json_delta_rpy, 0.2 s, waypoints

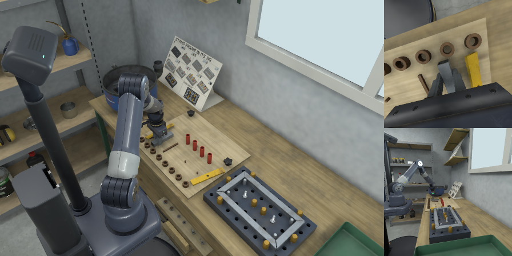R 418 312 29, 0 0 -100, 0 100 0, 25. Base. Camera -157 -660 1169, 46 56 -68, 78 -63 1

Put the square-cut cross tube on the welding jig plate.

{"arm": {"position": {"x": 0.3, "y": 0.1, "z": 0.0}, "grip": 0.00}, "base": {"forward": 0.0, "left": -0.1, "turn_left": 0.0}}
